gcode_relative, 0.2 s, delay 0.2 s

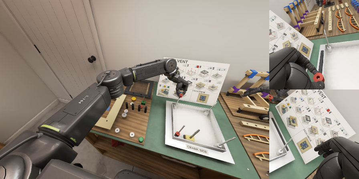R 519 -436 226, 0 0 -100, 90 44 0, 81, tips 13 -10 103, 18 89 104, 3 90 105, -11 90 102, -24 88 86. L 563 -147 159, -31 -15 -94, -50 87 3, 7, tips 14 -25 104, 14 -51 106, 6 -38 53, -8 -36 47, -18 -35 42. Base. Camera 135 19 541, 71 19 -68, 26 -97 0

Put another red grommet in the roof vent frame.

T2 G91 G1 X-0.1 Y0.0 Z-22.2 A0.0 B0.0 C0.0 S0.0
